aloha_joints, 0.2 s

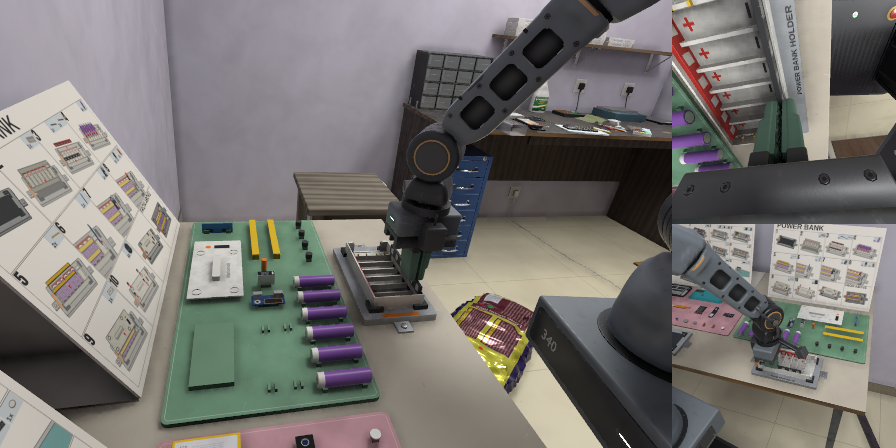R joints 27 17 130 0 33 54, 363 -157 855, 0 0 -100, -99 -15 0, 3. Torso joints 450. Base. Camera 555 385 1192, -10 -89 -44, -99 7 9
[0.477, 0.294, 2.262, -0.004, 0.584, 0.942, 0.03, 0.450, 0.000, 0.000, 0.000]

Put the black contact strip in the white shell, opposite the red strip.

[0.477, 0.308, 2.266, -0.004, 0.566, 0.942, 0.00, 0.450, 0.000, 0.000, 0.000]
